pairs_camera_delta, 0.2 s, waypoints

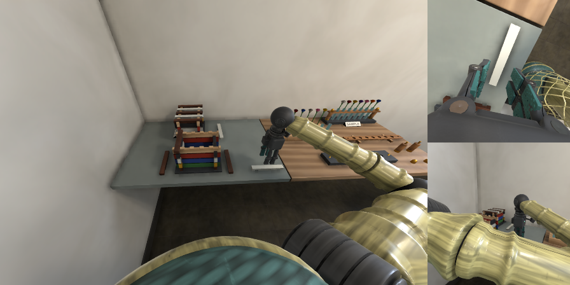R 271 73 722, -1 75 67, 10 66 -74, 46. Base. Head -26 41. Camera 622, 0 -75 -66

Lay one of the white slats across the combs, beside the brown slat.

position x=+13 y=+17 z=+14 rotation rx=+0.0 ry=+3.3 rz=+2.2 | base forward=+0 left=+0 turn_left=+0.0
